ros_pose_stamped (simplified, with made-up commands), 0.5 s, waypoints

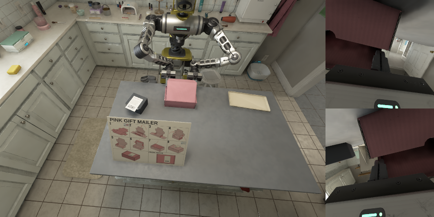R 428 -79 960, 98 -4 -21, 5 100 3, 2. L 433 127 960, 98 -1 -21, 1 100 -2, 2. Base. Camera 1147 -100 1715, -56 -1 -83, -5 100 3
right_pose: {position: {x: 0.4285, y: -0.0791, z: 0.9601}, orientation: {x: 0.028, y: 0.778, z: -0.002, w: 0.628}}
right_gripper: {position: 0.0019}
left_pose: {position: {x: 0.4334, y: 0.1265, z: 0.9598}, orientation: {x: -0.004, y: 0.777, z: -0.012, w: 0.629}}
left_gripper: {position: 0.0019}
base: {forward: 0.0000, left: 0.0000, turn_left: 0.000}

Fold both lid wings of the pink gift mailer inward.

right_pose: {position: {x: 0.4368, y: -0.0793, z: 0.9763}, orientation: {x: 0.030, y: 0.816, z: -0.006, w: 0.577}}
right_gripper: {position: 0.0199}
left_pose: {position: {x: 0.4345, y: 0.1264, z: 0.9607}, orientation: {x: -0.005, y: 0.778, z: -0.013, w: 0.629}}
left_gripper: {position: 0.0000}
